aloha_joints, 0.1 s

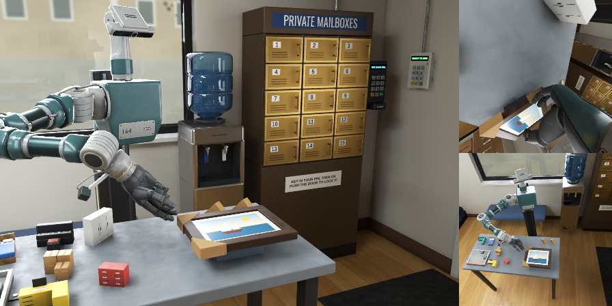R joints 73 59 -79 103 -71 53 24, 569 -110 121, 72 57 -40, -66 37 -66, 54, tips 15 12 124, 24 81 125, 6 82 125, -10 40 66, -21 39 60. Torso joints 691. Base. Camera 1387 -544 479, -78 59 -23, 60 80 0
[1.280, 1.034, -1.378, 1.792, -1.238, 0.919, 0.411, 0.57, 0.015, 0.012, 0.124, 0.024, 0.081, 0.125, 0.006, 0.082, 0.125, -0.010, 0.040, 0.066, -0.021, 0.039, 0.060, 0.691, 0.000, 0.000, 0.000]

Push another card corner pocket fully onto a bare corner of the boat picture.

[1.296, 1.061, -1.399, 1.890, -1.267, 0.881, 0.667, 0.56, 0.015, 0.012, 0.124, 0.024, 0.081, 0.125, 0.006, 0.082, 0.125, -0.010, 0.040, 0.066, -0.022, 0.039, 0.059, 0.691, 0.000, 0.000, 0.000]
